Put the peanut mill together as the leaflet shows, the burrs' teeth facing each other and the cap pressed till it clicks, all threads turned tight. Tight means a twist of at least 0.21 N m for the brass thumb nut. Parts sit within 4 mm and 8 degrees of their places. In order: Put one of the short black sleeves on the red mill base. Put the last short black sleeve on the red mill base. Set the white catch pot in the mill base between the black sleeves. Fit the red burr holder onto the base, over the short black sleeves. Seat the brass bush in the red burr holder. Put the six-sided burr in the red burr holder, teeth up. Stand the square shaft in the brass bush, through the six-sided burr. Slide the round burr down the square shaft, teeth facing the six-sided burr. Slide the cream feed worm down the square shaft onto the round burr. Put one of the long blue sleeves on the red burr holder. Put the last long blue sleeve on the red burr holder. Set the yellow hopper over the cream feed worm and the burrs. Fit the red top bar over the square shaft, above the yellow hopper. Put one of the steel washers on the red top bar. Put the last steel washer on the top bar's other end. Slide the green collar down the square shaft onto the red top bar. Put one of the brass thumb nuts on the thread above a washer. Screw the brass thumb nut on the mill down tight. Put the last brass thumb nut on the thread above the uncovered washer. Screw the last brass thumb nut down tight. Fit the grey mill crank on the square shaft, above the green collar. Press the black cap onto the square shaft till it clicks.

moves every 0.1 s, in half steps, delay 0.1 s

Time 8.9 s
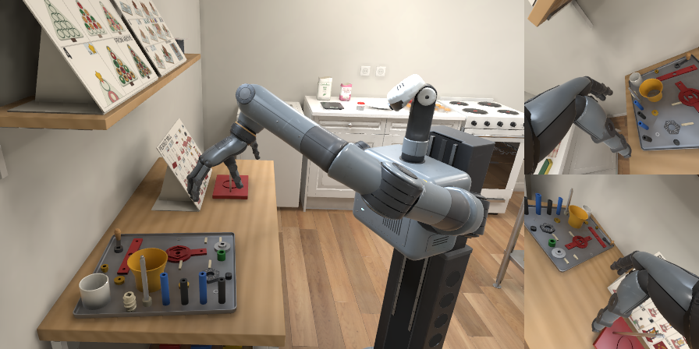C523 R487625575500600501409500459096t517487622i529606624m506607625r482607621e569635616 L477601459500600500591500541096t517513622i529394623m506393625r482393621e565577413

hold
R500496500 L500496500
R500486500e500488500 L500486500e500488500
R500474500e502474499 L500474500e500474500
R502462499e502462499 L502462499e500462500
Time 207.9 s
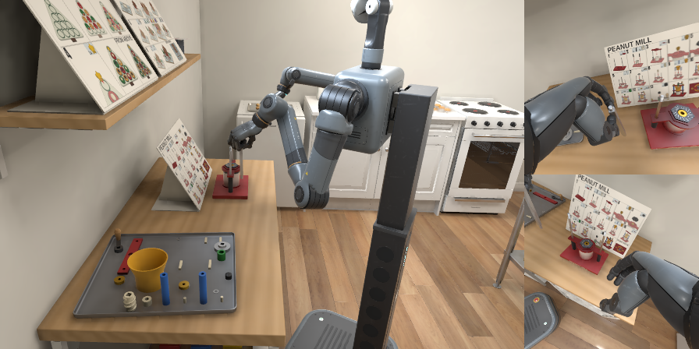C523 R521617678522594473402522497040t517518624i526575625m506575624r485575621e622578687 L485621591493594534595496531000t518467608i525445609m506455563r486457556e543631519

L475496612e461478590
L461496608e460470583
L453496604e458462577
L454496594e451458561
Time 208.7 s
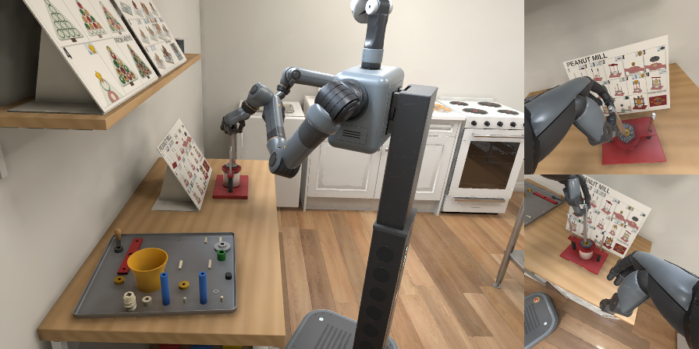C523 R520617679522594473402522497040t517518624i526575625m506575624r485575621e623578687 L473621634495594534595494531000t518467608i525445609m506455563r486457556e523618548

hold
hold
hold
L500500500
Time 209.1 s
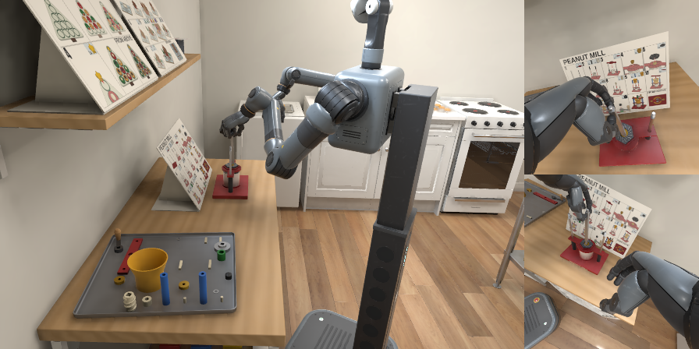C523 R521617678522594473402522497040t517518624i526575625m506575624r485575621e622578687 L473624634495594534595494530000t518467608i525445609m506455563r486457556e521618546

L500502500500504500500
L500506500499506503500e487496490
L500506500e481494488
L500504500e485494491
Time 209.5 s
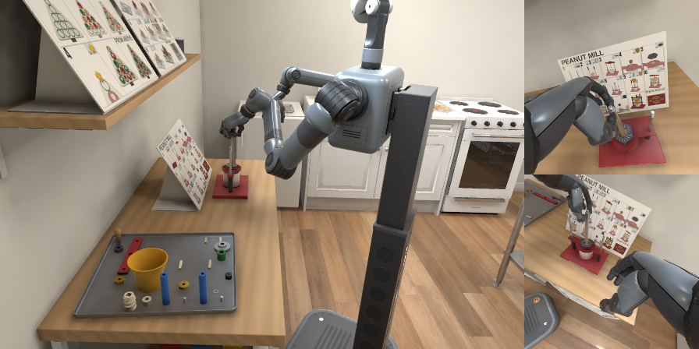C523 R520617678522594473402522497040t517518624i526575625m506575624r485575621e622578687 L473625634495594534596495528000t518467608i525445609m506455563r486457556e520618545

L501504502e486494492
L500506500e486494492
L502508499e488496491
L500498500e504502502
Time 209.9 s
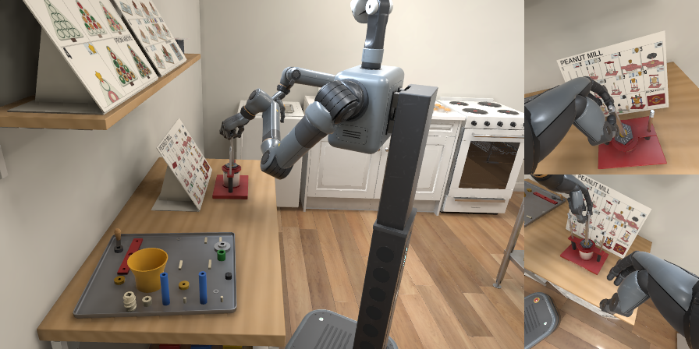C523 R521617678522594473402522497040t517518624i526575625m506575624r485575621e622578687 L473626634494594534596495528000t518467608i525445609m506455563r486457556e517616543

hold
hold
hold
hold
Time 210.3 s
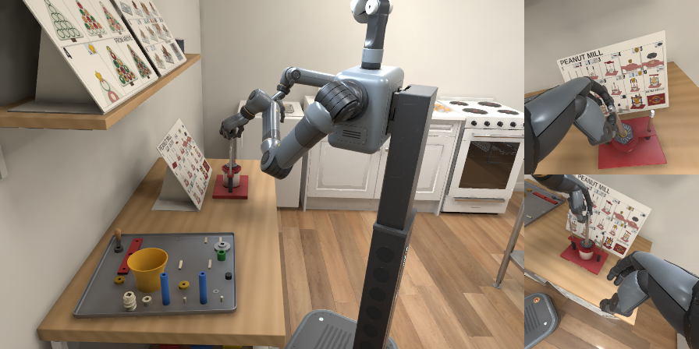C523 R520617678522594473402522497040t517518624i526575625m506575624r485575621e622578687 L472626634495594534596495528000t518466608i525445609m506455563r486457556e517616543

hold
L502498499
L502496499e493496497
L502496499498502501500e486492492
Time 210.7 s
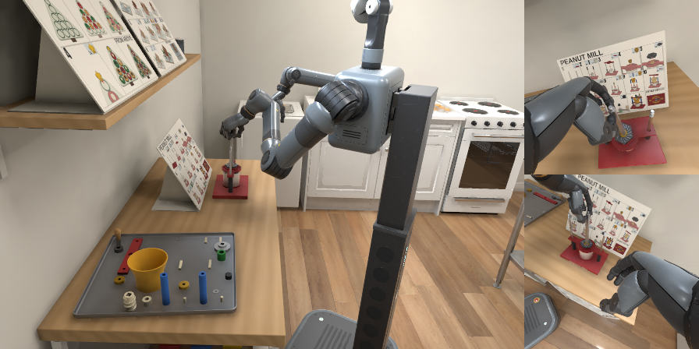C523 R521617678522594473402522497040t517518624i526575625m506575624r485575621e622578687 L473626634495594534596495528000t518466608i525445609m506455563r486457556e517616544

L501494497499504506500e481492488
L501496494499504506500
L502500496499502503500e485492488
L499504498e485490491
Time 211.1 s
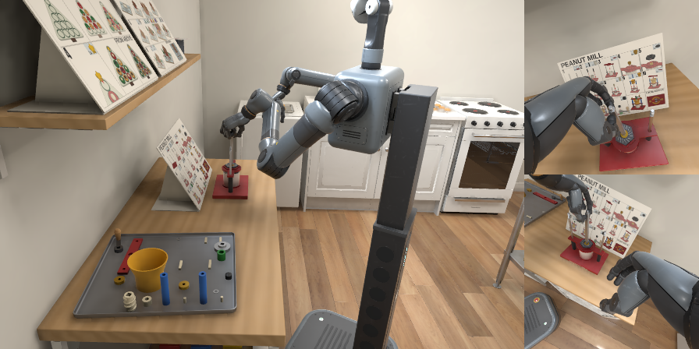C523 R520617678522594473402522497040t517518624i526575625m506575624r485575621e622578687 L473625634493594533597498526000t518466608i525445609m506455563r486457556e514615541

L500504500
L500504500
L500506500
L502510499
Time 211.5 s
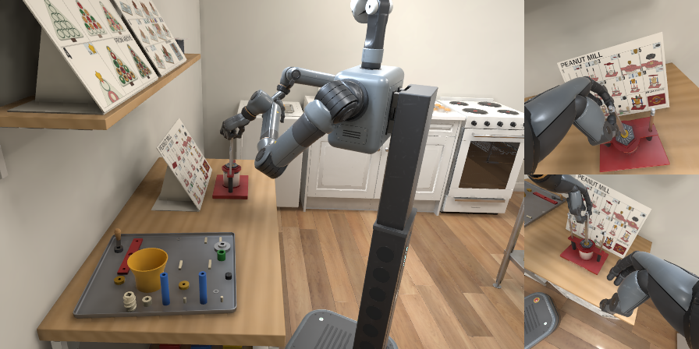C523 R520617678522594473402522497040t517518624i526575625m506575624r485575621e622578687 L473626634493594533597498526000t518466608i525445609m506455563r486457556e513614540

L502510499
L499510498
L499508498
L502506499
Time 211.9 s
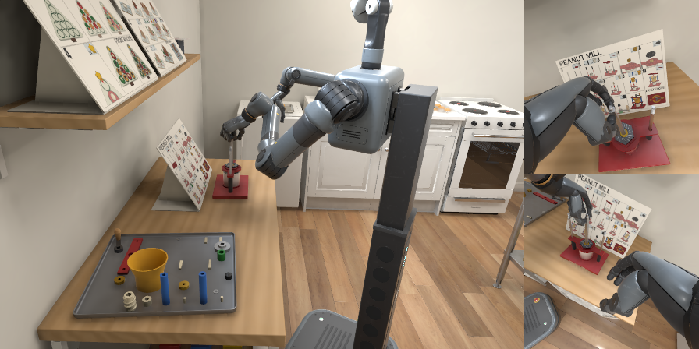C523 R521617678522594473402522497040t517518624i526575625m506575624r485575621e622578687 L473629634493594533597498526000t518466608i525445609m506455563r486457556e513615540

L502504499
hold
L500502500
hold
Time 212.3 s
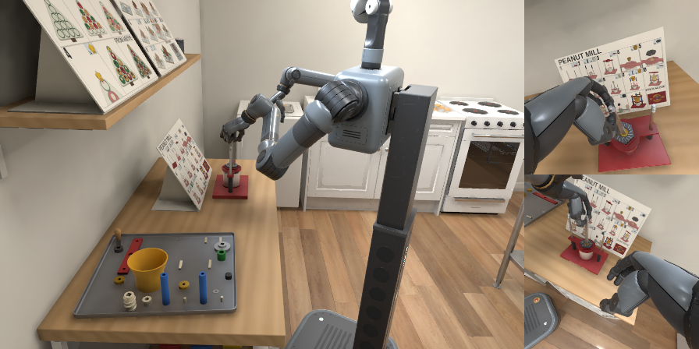C523 R520617678522594473402522497040t517518624i526575625m506575624r485575621e622578687 L473630634493594533597498526000t518466608i525445609m506455563r486457556e513615539

hold
L500498500
hold
hold
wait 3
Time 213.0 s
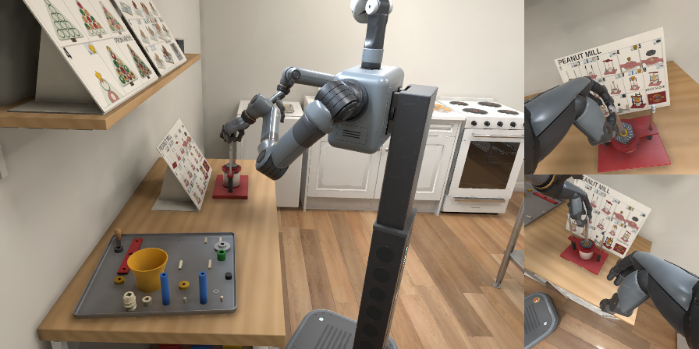C523 R520617678522594473402522497040t517518624i526575625m506575624r485575621e622578687 L473630634493594533597498526000t518467608i525445609m506455563r486457556e513615539

L502500499t501494497i500506496
Lt501500500i500501500
Lt500501500i500499500
Lt500502500i500498500
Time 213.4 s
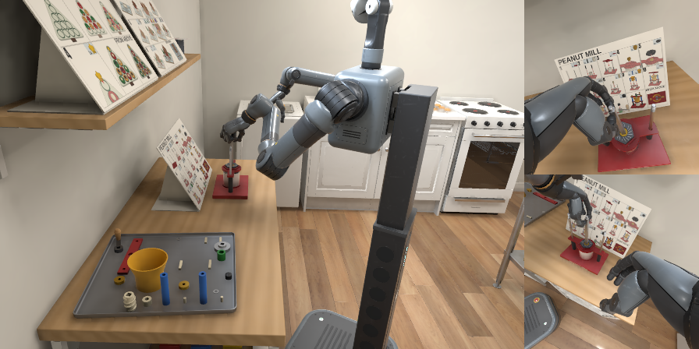C523 R520617678522594473402522497040t517518624i526575625m506575624r485575621e622578687 L473630634493594533597498526000t518467608i525445609m506455563r486457556e513615539

Lt500502500i500497500
Lt500503500i500497500
Lt500508500i501490500m500501504r500501504
Lt500506500m500502507r500503506
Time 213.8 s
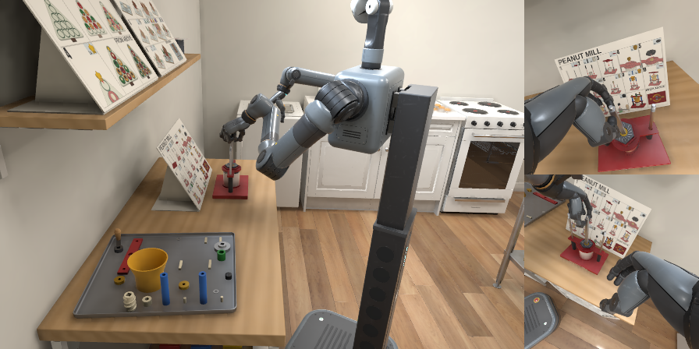C523 R521617678522594473402522497040t517518624i526575625m506575624r485575621e622578687 L473630634493594533597498526005t518470608i525441609m506455563r486457556e513615539

Lt500503500m500501508r500502508
Lm500500507r500501506
L500492500m500499505r500500505
L500480500
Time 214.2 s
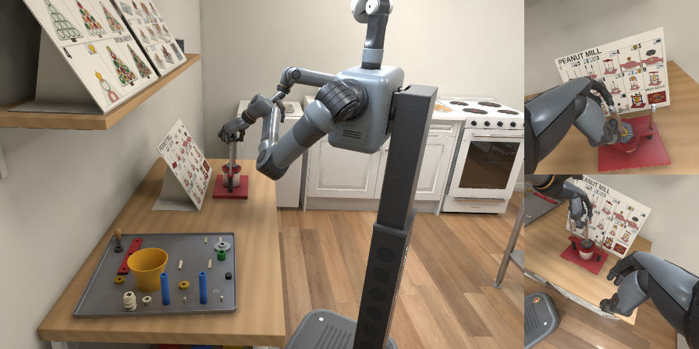C523 R521617678522594473402522497040t517518624i526575625m506575624r485575621e622578687 L473630634493594533597498526013t518474608i526433609m506456572r487460564e513615539

L500468500m500500502
L500458500
L500462500
hold
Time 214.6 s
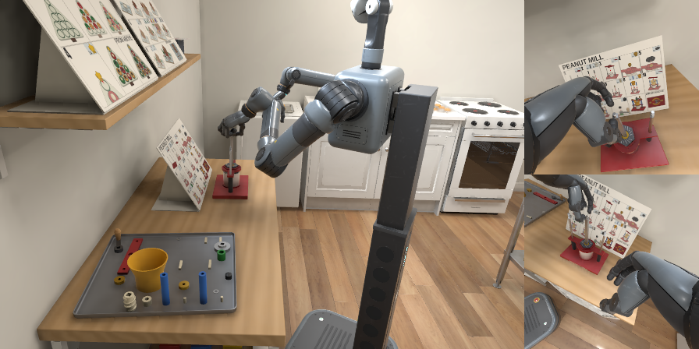C523 R521617678522594473402522497040t517518624i526575625m506575624r485575621e622578687 L473622634493594534597498526013t518474608i526433609m506456575r487460566e512614541

hold
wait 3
Lt499503503i500496505
Lt499512512i501484514
Lt499523515i502471515
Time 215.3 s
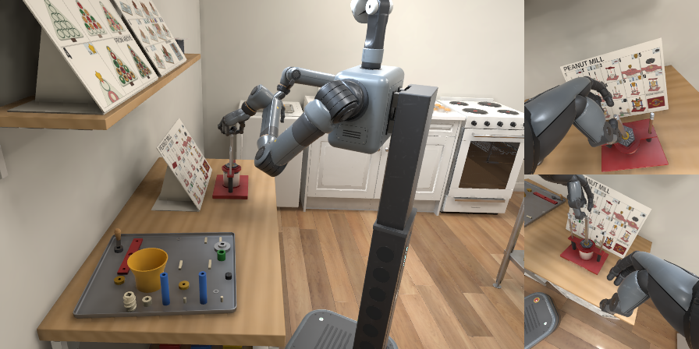C523 R521617678522594473402522497040t517518624i526575625m506575624r485575621e622578687 L473621634493594533597498526014t518475609i526432610m506456575r487460566e512613542

Lt500532511i503471509
Lt500527504i502478501
hold
Lt500507498
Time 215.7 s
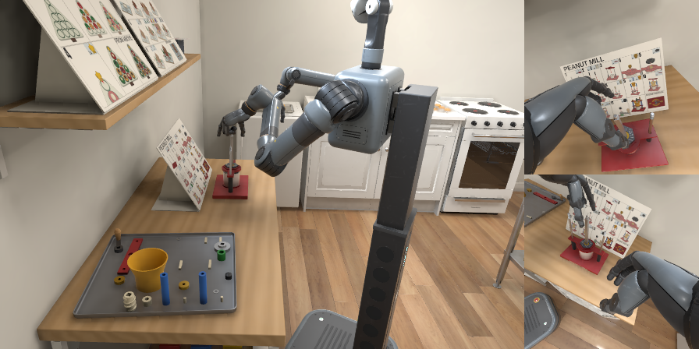C523 R521617678522594473402522497040t517518624i526575625m506575624r485575621e622578687 L473621634493594533597498526061t517506624i529399625m506456575r487460566e512613542

hold
hold
hold
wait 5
L498508478500512500500t500493502i500501501
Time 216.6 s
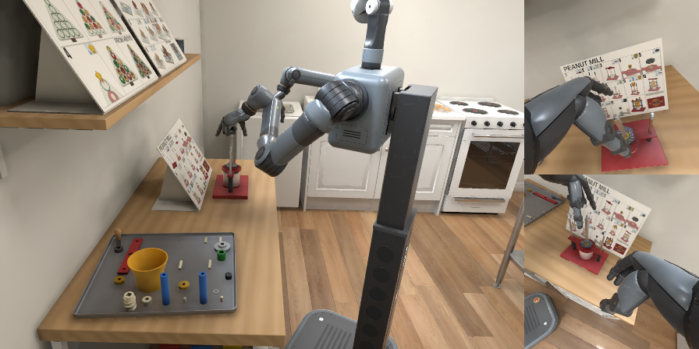C523 R521617678522594473402522497040t517518624i526575625m506575624r485575621e622578687 L473621634493594533597498526070t516513622i529395624m506456575r487460566e512613542

L497518453500526500500t500486502i499507501
L496530425500540500500t500482501i499511501e499520388
L496540406501550497500t500487500i499511500e506516360
L498544398501554497500t500496500i499508499e516506350
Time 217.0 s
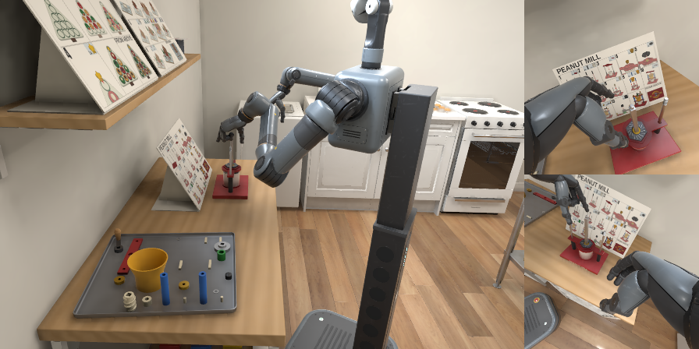C523 R521617679522594473402522497040t517518624i526575625m506575624r485575621e623578687 L473626622501594534600498503051t517498624i528405626m506456575r487460567e512616528

L496542399501556497500t500498500i499507499
L498542401501556497500t500494500i500503500
L499542402500556496500t500498500
L497542403500554496500t500497500i500503500
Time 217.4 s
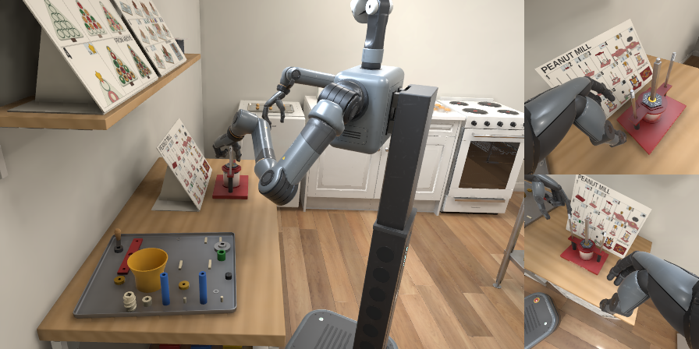C523 R520617678522594473402522497040t517518624i526575625m506575624r485575621e622578687 L473636599517594530592496461041t517492623i527412625m506456575r487460567e517615495

L496542402501554497500t500502500i500502500
L496542402501554497500
L496544402500556496500
L494544403500556496500
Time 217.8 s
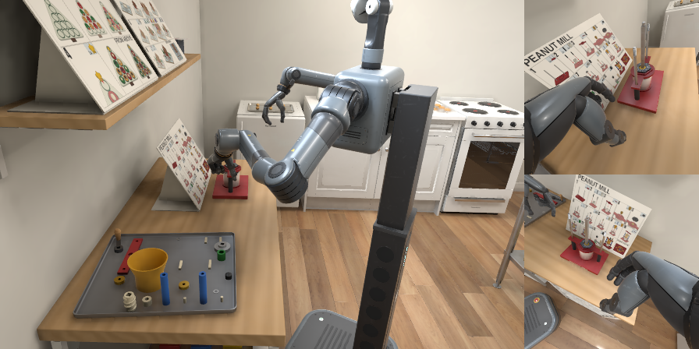C523 R521617678522594473402522497040t517518624i526575625m506575624r485575621e622578687 L473646577529593521568495427041t517493623i527414625m506456575r487460567e520601473

L492542404501554497500
L494542403500554496500
L497544403498554497500
L497544403500556496500
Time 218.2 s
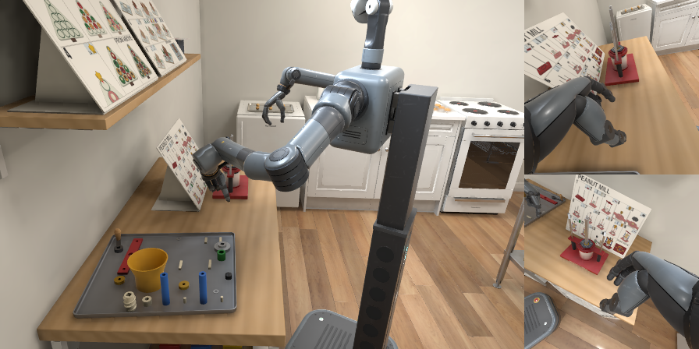C523 R521617678522594473402522497040t517518624i526575625m506575624r485575621e622578687 L472656553537593505528494404042t517493623i527414625m506456575r487460567e519589465

L499542402500556496500
L499542402500556496500
L500544404498556497500
L499542411498552497500
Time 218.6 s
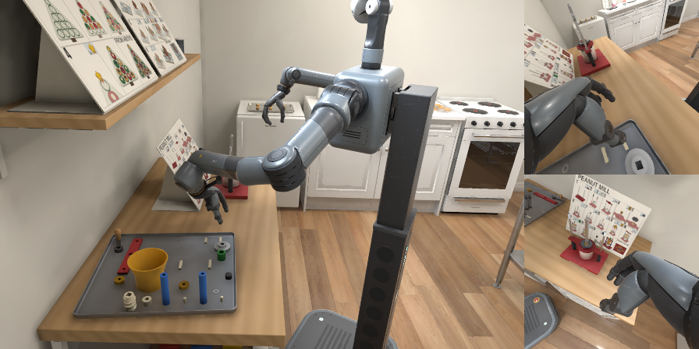C523 R521617678522594473402522497040t517518624i526575625m506575624r485575621e622578687 L472665534538592492492495400042t517493623i527414625m506456575r487460567e518590467

L501538422497546495500
L501534445498532497500
L502532468496520498500
L501520486
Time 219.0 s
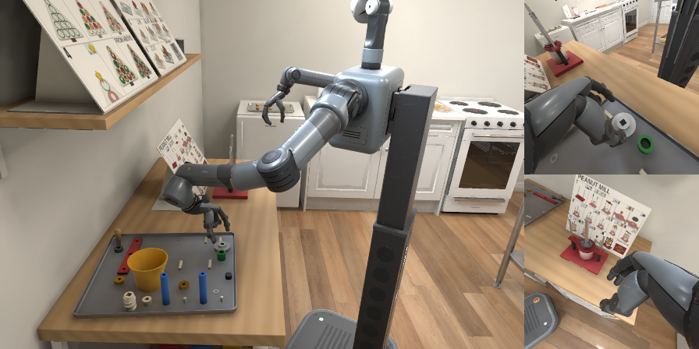C523 R520617678522594473402522497040t517518624i526575625m506575624r485575621e622578687 L472672519535592481463495407042t517493623i527414625m506456575r487460567e515592471

hold
L500500500500500500500
L503500501
hold
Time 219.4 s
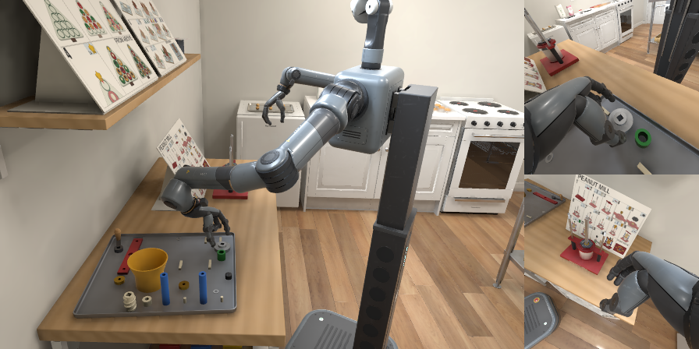C523 R521617678522594473402522497040t517518624i526575625m506575624r485575621e622578687 L472674518535591480461495408042t517493623i527414625m506456575r487460567e514594472

hold
L502504499
L503508498
L503512498
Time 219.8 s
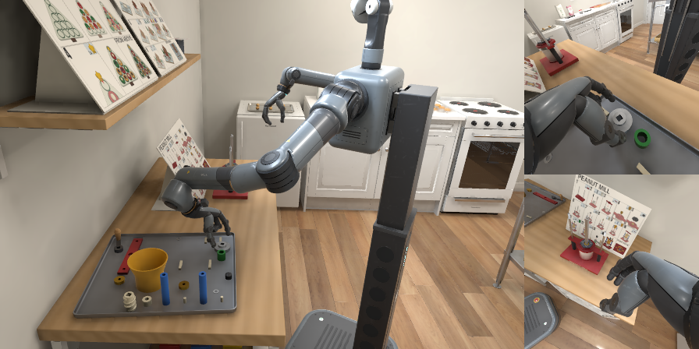C523 R520617678522594473402522497040t517518624i526575625m506575624r485575621e622578687 L472675518535591480461495408042t517493623i527414625m506456575r487460567e514594472

L503512498
L503510498
L503510498
L503510498
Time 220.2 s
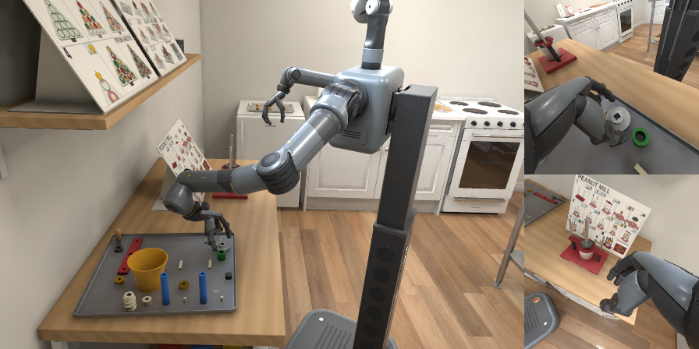C523 R520617678522594473402522497040t517518624i526575625m506575624r485575621e622578687 L473677517535591480461495408042t517493623i527414625m506456575r487460567e515595473

L502510499
L500512500
L500512500
L500510500
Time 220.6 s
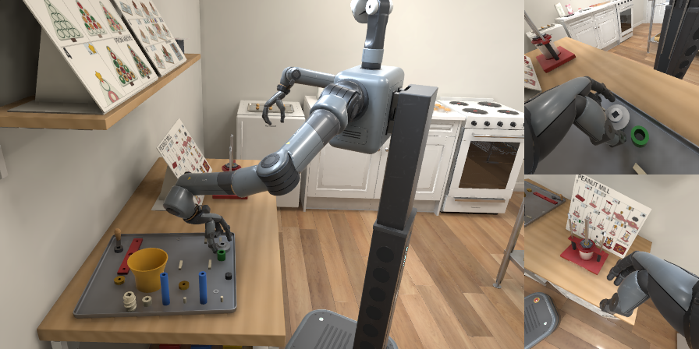C523 R521617678522594473402522497040t517518624i526575625m506575624r485575621e622578687 L473680517535591480461495408042t517493623i527414625m506456575r487460567e515596473

L500506500
L500504500
L502504499
hold
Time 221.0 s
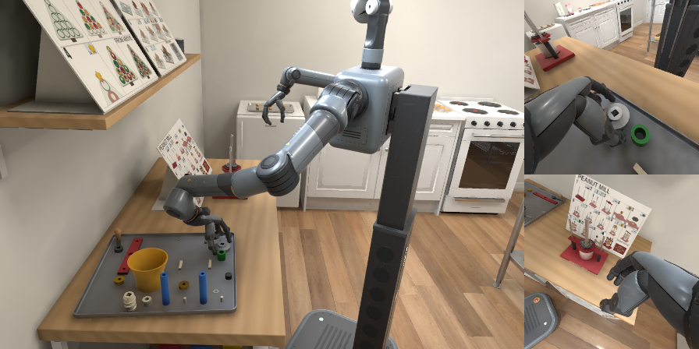C523 R521617678522594473402522497040t517518624i526575625m506575624r485575621e622578687 L473681517535591480461495408042t517493623i527414625m506456575r487460567e515597474

hold
L500502500t500496500i499505500
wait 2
Lt500497500i499505500
Lt500497500i499505500
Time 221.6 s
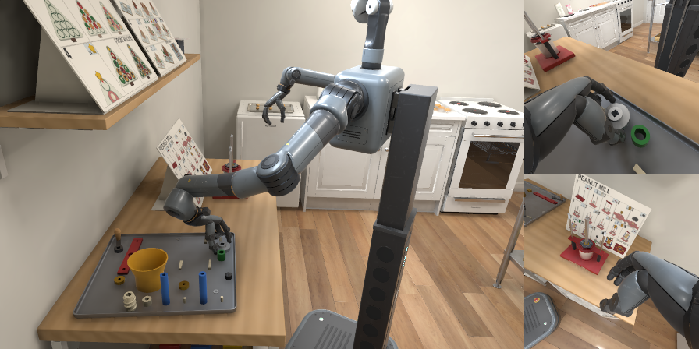C523 R521617678522594473402522497040t517518624i526575625m506575624r485575621e622578687 L473681517536591480461495408037t517490623i527417625m506456575r487460567e515597474

hold
Lt500502500i500505500
Li500505500
hold
Li499505500
Lt500497500i500503500
Lt500490500i499509499m500500498r500500498
Lt501484499i499514497m500500497r500500497
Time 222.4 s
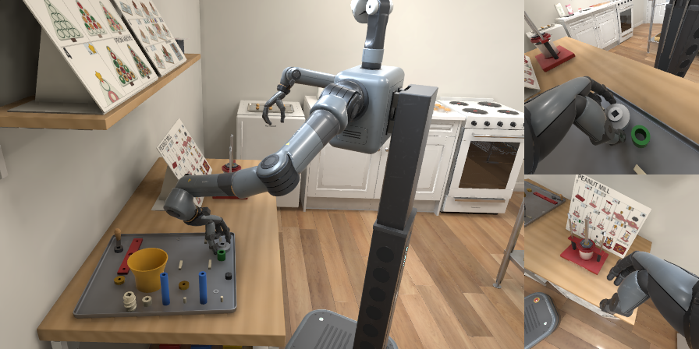C523 R521617678522594473402522497040t517518624i526575625m506575624r485575621e622578687 L473681518536591480461495408035t517491623i526422625m506456575r487460567e515597474

Lt501484499i499515497
Lt501483498i499516497m500500497r500500497
Li499516497m500500497r500500497
Lm500500497
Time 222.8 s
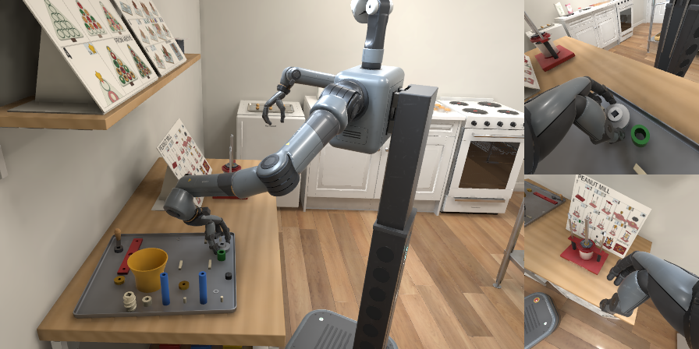C523 R521617678522594473402522497040t517518624i526575625m506575624r485575621e622578687 L473681517535591480461495408031t516488624i526424625m506456571r487460563e515597474

Lm500500497r500500497
hold
L500498500m500500497r500499497
L500492500
L500486500m500500497r500499498
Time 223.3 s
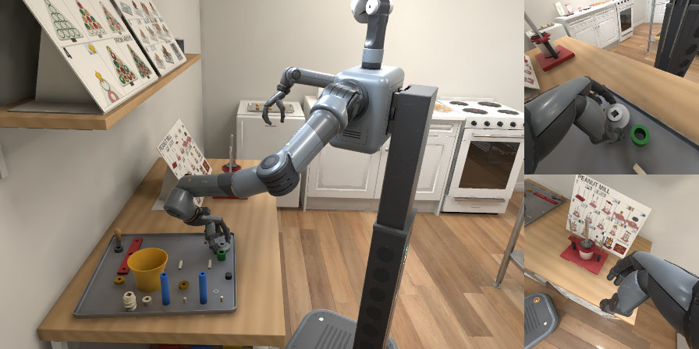C523 R521617678522594473402522497040t517518624i526575625m506575624r485575621e622578687 L473681517535591480461495408031t516488624i526424625m506456567r487459559e515597474

L500476500
L500472500
L500472500t504484498m500499499r500499499
L500480500501500497500
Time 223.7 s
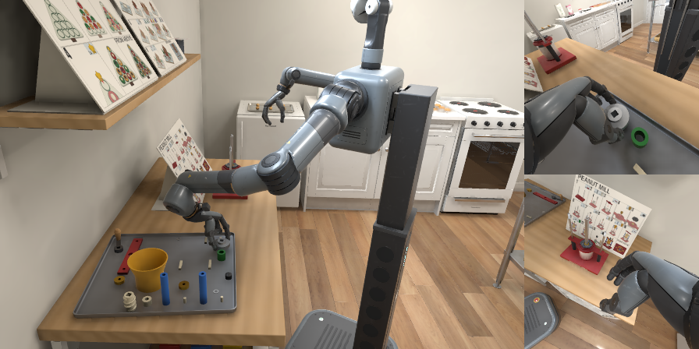C523 R520617678522594473402522497040t517518624i526575625m506575624r485575621e622578687 L473677517535591480461495408031t515488623i526424625m506456564r487458557e515595472

L500490500
hold
hold
hold
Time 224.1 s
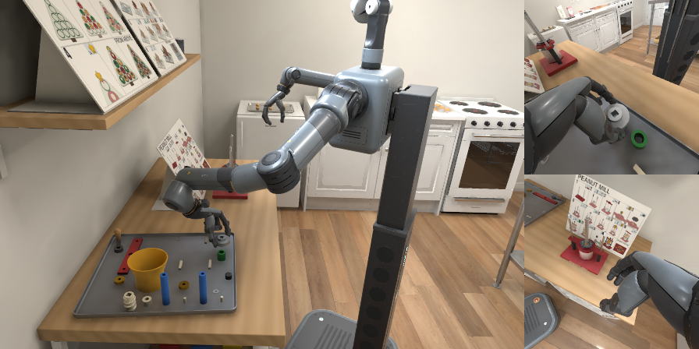C523 R520617678522594473402522497040t517518624i526575625m506575624r485575621e622578687 L473674517536591480461495408031t516488623i526424625m506455564r486458557e515594472

L501476502
L500450504
L500424519
L502412541500498500500
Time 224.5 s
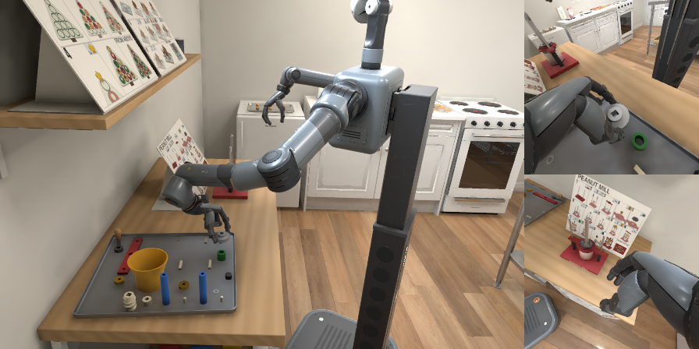C523 R520617678522594473402522497040t517518624i526575625m506575624r485575621e622578687 L473669517536591480461495408032t516488623i526424625m506455564r486458557e515591470

L499422571
L499442594500496500500
L499452606498496501500
L499454609498496501500
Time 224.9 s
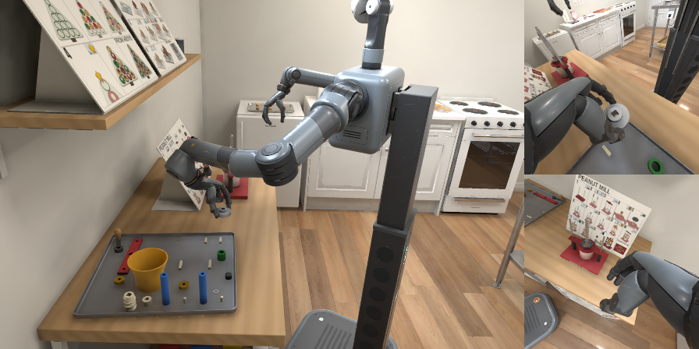C523 R521617678522594473402522497040t517518624i526575625m506575624r485575621e622578687 L473653532536591480463495407032t516488623i526424625m506455564r486458557e513588470

L499454606500496500500e463508544
L499454606501496502500
L500452608501496502500
L500454608501496502500
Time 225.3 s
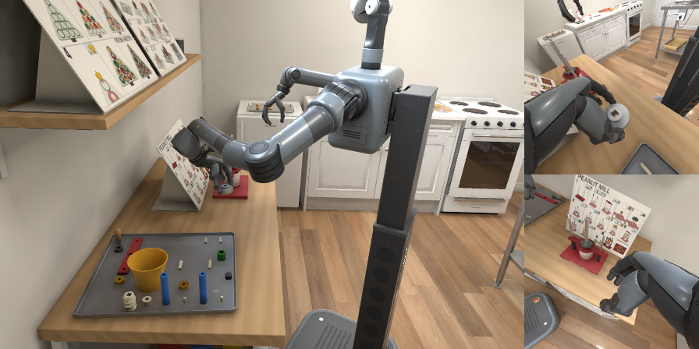C523 R520617678522594473402522497040t517518624i526575625m506575624r485575621e622578687 L473643556536591480465493407032t516488623i526424625m506455564r486458557e505590480

L500454608501496502500
L499452606500496500500
L498452607501496502500
L499454606501496502500
